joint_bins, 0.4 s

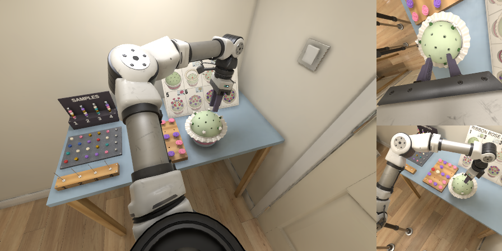R joints -25 115 104 81 59 97 -148, 754 -111 964, -22 17 -96, 97 14 -19, 36. Torso joints 588. Base. Camera 250 -1 1380, 69 -1 -72, -1 -100 0

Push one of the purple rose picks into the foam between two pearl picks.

49 103 82 177 147 100 131 83 128 128 128 128
